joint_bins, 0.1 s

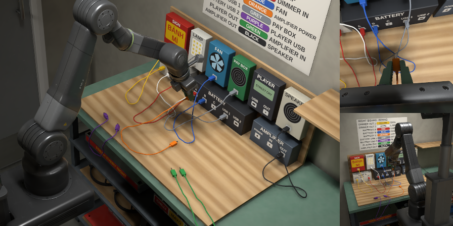R joints -5 36 86 -5 34 12, 651 -24 189, 41 -2 -91, -6 -100 -1, 15. Torso joints 484. Base. Camera -457 -1137 1357, 53 58 -63, 77 -63 7

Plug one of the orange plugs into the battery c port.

129 139 111 131 134 122 0 128 128 128 128
